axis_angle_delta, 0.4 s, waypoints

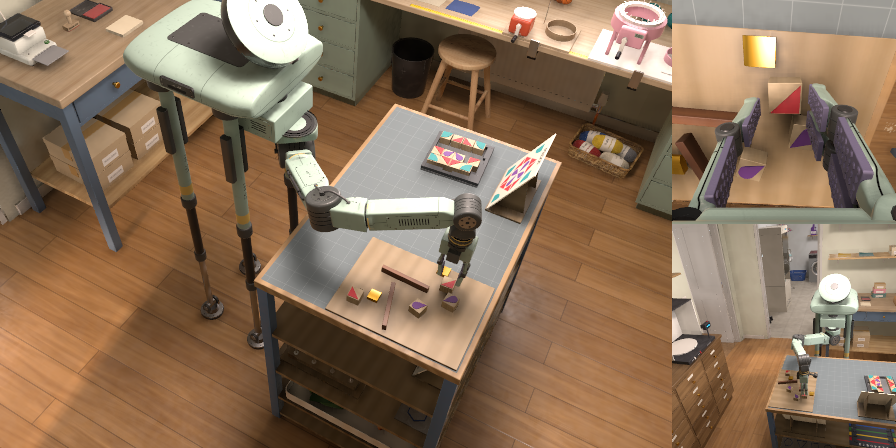R 812 -134 75, -1 0 -100, 100 10 -1, 44. Base. Camera 1055 -1203 1455, -32 57 -75, 86 51 2

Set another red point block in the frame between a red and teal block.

position: 0.0 -0.3 -3.1; rotation: -0.21 -0.70 -0.68 0.5
